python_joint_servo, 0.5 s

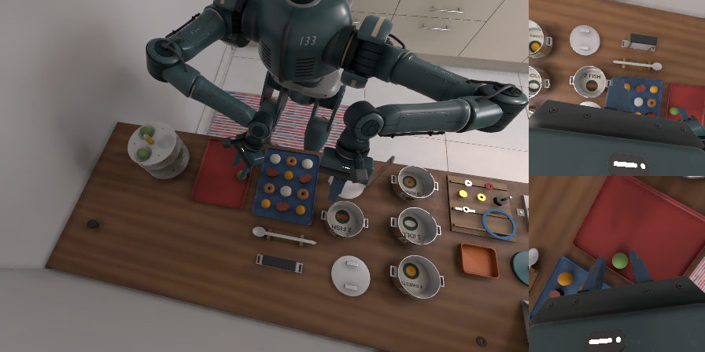R joints 103 6 -114 105 -107 84 132, 439 -21 75, 43 -25 -87, -51 -86 -1, 43. L joints 120 68 -102 125 -100 85 66, 450 291 241, 49 9 -87, 17 -99 0, 0. Torso joints 342. Base. Camera 675 251 833, -31 -22 -93, -46 88 -6
right.servo_j([1.799, 0.106, -1.989, 1.839, -1.860, 1.461, 2.305])
right.gripper.move(0.043)
left.servo_j([2.090, 1.194, -1.778, 2.180, -1.737, 1.475, 1.147])
left.gripper.move(0.000)
torso.move(0.342)
base.move(0.000, 0.000, 0.000)

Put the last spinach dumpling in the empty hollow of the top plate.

right.servo_j([1.740, 0.085, -2.059, 1.814, -1.936, 1.404, 2.341])
left.servo_j([2.091, 1.193, -1.777, 2.179, -1.736, 1.477, 1.146])
